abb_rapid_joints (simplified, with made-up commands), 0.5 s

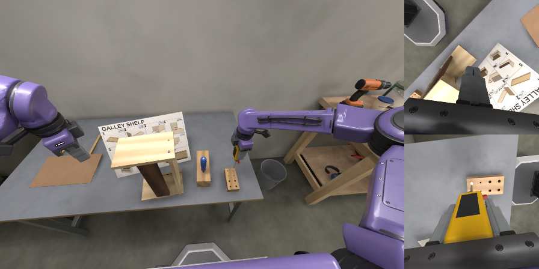R joints 118 41 48 102 -52 -76 -24, 504 -206 208, 0 -1 -100, -100 -9 0, 46. L joints 119 80 82 118 55 133 116, 408 346 385, 1 0 -100, 80 60 0, 0. Torso joints 827. Base. Camera 129 -6 761, 67 -5 -74, -8 -100 0
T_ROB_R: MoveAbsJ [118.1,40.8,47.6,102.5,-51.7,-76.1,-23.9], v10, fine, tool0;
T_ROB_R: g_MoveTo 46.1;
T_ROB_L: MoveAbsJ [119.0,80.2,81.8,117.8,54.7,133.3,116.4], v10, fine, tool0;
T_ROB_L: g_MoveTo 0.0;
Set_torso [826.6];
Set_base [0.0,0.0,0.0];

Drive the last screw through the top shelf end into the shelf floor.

T_ROB_R: MoveAbsJ [115.6,40.4,46.8,101.8,-54.2,-72.8,-24.9], v50, fine, tool0;
T_ROB_R: g_MoveTo 36.2;
T_ROB_L: MoveAbsJ [118.9,80.2,81.8,117.8,54.7,133.2,116.4], v10, fine, tool0;
T_ROB_L: g_MoveTo 5.0;
